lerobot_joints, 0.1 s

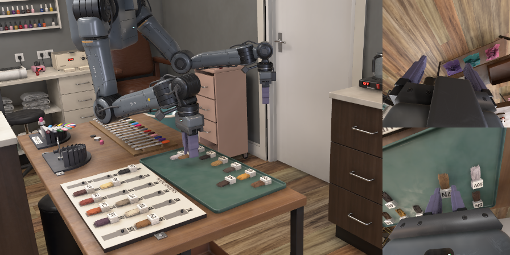R joints 0 0 29 112 1 -112 -65, 370 -432 45, 1 0 -100, -57 82 0, 25. L joints 34 -3 -7 67 5 -101 3, 613 184 56, 0 0 -100, 0 -100 0, 94. Torso joints 545. Base. Camera 573 -1651 511, -15 94 -30, 99 14 -7
{"right_j1.pos": -0.2, "right_j2.pos": 0.2, "right_j3.pos": 29.1, "right_j4.pos": 112.0, "right_j5.pos": 1.3, "right_j6.pos": -111.6, "right_j7.pos": -65.1, "right_grip.pos": 27, "left_j1.pos": 34.2, "left_j2.pos": -3.3, "left_j3.pos": -6.6, "left_j4.pos": 66.9, "left_j5.pos": 4.9, "left_j6.pos": -101.2, "left_j7.pos": 2.5, "left_grip.pos": 100, "t1.pos": 544.6, "forward.pos": 0.0, "left.pos": 0.0, "turn_left.pos": 0.0}

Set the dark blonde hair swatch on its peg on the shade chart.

{"right_j1.pos": 3.4, "right_j2.pos": 2.8, "right_j3.pos": 33.8, "right_j4.pos": 108.4, "right_j5.pos": 0.5, "right_j6.pos": -112.7, "right_j7.pos": -69.8, "right_grip.pos": 1, "left_j1.pos": 34.2, "left_j2.pos": -3.3, "left_j3.pos": -6.6, "left_j4.pos": 66.9, "left_j5.pos": 4.9, "left_j6.pos": -101.2, "left_j7.pos": 2.5, "left_grip.pos": 100, "t1.pos": 544.6, "forward.pos": 0.0, "left.pos": -0.2, "turn_left.pos": 0.0}
